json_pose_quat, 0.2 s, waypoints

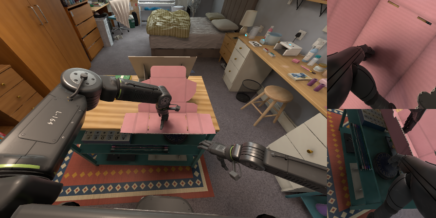R 329 -213 827, -5 -5 -100, 70 71 -7, 81, tips 13 -31 89, 18 110 90, 3 110 90, -11 111 87, -26 104 71. L 488 20 844, -57 11 -81, -80 15 59, 81, tips 12 31 89, 17 -110 89, 3 -111 91, -11 -111 88, -26 -105 70. Base. Camera 127 2 1401, 65 3 -76, 5 -100 0
{"right": {"position": [0.329, -0.213, 0.827], "rotation": [0.014, -0.380, -0.924, 0.031], "gripper": 0.081, "thumb": [0.013, -0.031, 0.089], "index": [0.018, 0.110, 0.090], "middle": [0.003, 0.110, 0.090], "ring": [-0.011, 0.111, 0.087], "little": [-0.026, 0.104, 0.071]}, "left": {"position": [0.488, 0.020, 0.844], "rotation": [0.195, 0.607, -0.733, -0.238], "gripper": 0.081, "thumb": [0.012, 0.031, 0.089], "index": [0.017, -0.110, 0.089], "middle": [0.003, -0.111, 0.091], "ring": [-0.011, -0.111, 0.088], "little": [-0.026, -0.105, 0.070]}, "base": [0.000, 0.000, 0.000]}

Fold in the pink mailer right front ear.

{"right": {"position": [0.373, -0.226, 0.831], "rotation": [0.014, -0.344, -0.938, 0.039], "thumb": [0.013, -0.032, 0.089], "index": [0.018, 0.111, 0.090], "ring": [-0.011, 0.112, 0.087], "little": [-0.026, 0.106, 0.068]}, "left": {"position": [0.483, 0.022, 0.835], "rotation": [0.212, 0.601, -0.727, -0.257], "middle": [0.003, -0.117, 0.090], "ring": [-0.010, -0.111, 0.088], "little": [-0.025, -0.105, 0.070]}}
